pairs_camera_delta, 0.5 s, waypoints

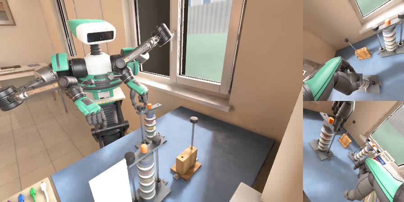R -244 109 690, 5 92 40, 89 14 -44, 49, tips 15 3 124, 15 90 125, 6 44 75, -10 40 66, -22 39 59. L -55 32 746, 3 91 41, -93 -13 35, 15, tips 15 -25 124, 16 -65 126, 7 -44 68, -10 -40 61, -21 -40 55. Base. Camera 583, -5 -91 -41

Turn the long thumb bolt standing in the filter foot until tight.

R: position x=+0 y=+0 z=+0 rotation rx=+0.0 ry=+0.0 rz=+0.0 thumb thumb_x=+0 thumb_y=+0 thumb_z=+0 index index_x=+0 index_y=+0 index_z=+0 middle middle_x=+0 middle_y=+0 middle_z=+0 ring ring_x=+0 ring_y=+0 ring_z=-1 little little_x=+0 little_y=+0 little_z=+0 | L: position x=-1 y=-2 z=+1 rotation rx=+1.5 ry=+58.0 rz=+26.1 grip=-15 thumb thumb_x=+2 thumb_y=-22 thumb_z=-6 index index_x=+3 index_y=+22 index_z=-7 middle middle_x=+0 middle_y=-1 middle_z=-5 ring ring_x=+0 ring_y=-2 ring_z=-4 little little_x=+0 little_y=-2 little_z=-4 | base forward=+0 left=+0 turn_left=+0.0
